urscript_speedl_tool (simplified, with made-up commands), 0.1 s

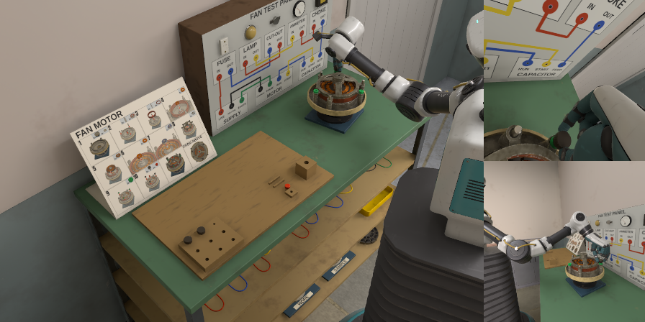R 302 943 1539, -1 100 0, 4 0 100, 5, tips 4 33 123, 16 62 124, 7 45 63, -10 42 56, -22 42 51. Base. Camera 1098, -3 67 74, 100 4 0

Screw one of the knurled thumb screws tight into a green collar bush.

speedl(in_tool([-0.005, 0.001, 0.000, 0.00, 0.00, 0.00]), a=5)
rq_move(255)
set_thumb([0.013, 0.007, -0.009])
set_index([-0.009, 0.011, 0.007])
set_middle([0.000, 0.000, 0.000])
set_ring([0.000, 0.000, 0.000])
set_little([0.000, 0.000, 0.000])
set_base([0.000, 0.000, 0.00])
